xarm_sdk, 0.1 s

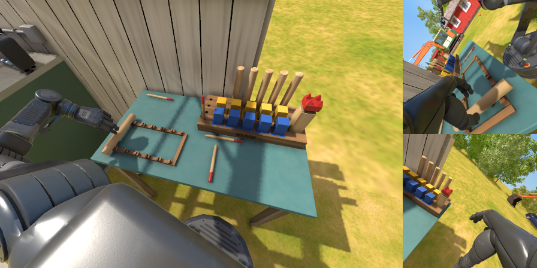R 417 -331 334, 17 5 -98, 95 25 18, 96, tips 15 -12 123, 23 106 124, 6 106 125, -10 40 67, -21 39 60. L 232 625 77, 30 -11 -95, -25 95 -19, 44, tips 15 -17 124, 24 -76 125, 6 -76 125, -10 -40 66, -21 -39 59. Base. Head 31 50. Camera 88 40 601, 50 32 -80, 51 -86 -3
right.set_servo_cartesian([416.6, -330.5, 333.6, 169.8, -0.1, 104.7])
right.set_gripper_position(850)
right.move_thumb(15.1, -12.3, 123.0)
right.move_index(23.2, 105.6, 124.3)
right.move_middle(6.1, 106.3, 125.3)
right.move_ring(-9.9, 39.6, 66.6)
right.move_little(-21.4, 38.8, 59.9)
left.set_servo_cartesian([232.3, 624.7, 76.9, -168.4, 14.9, -162.2])
left.set_gripper_position(388)
left.move_thumb(15.2, -17.1, 124.4)
left.move_index(23.9, -75.9, 124.9)
left.move_middle(6.4, -76.0, 125.3)
left.move_ring(-9.7, -40.3, 66.1)
left.move_little(-21.0, -39.2, 59.4)
base.move(0.0, 0.0, 0.0)
head.move(30.6, 50.2)

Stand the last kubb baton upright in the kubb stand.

right.move_thumb(14.9, -12.0, 123.1)
right.move_index(22.6, 105.6, 124.2)
right.move_middle(5.4, 106.3, 125.3)
right.move_ring(-10.3, 39.9, 66.6)
right.move_little(-21.2, 38.8, 59.8)
left.set_servo_cartesian([233.7, 623.7, 72.0, -168.4, 14.9, -162.2])
left.set_gripper_position(392)
left.move_thumb(15.3, -17.7, 124.3)
left.move_index(23.8, -75.8, 124.8)
left.move_middle(6.2, -75.9, 125.3)
left.move_ring(-9.7, -40.4, 65.4)
left.move_little(-21.5, -38.7, 58.9)
base.move(0.1, 0.0, 0.0)
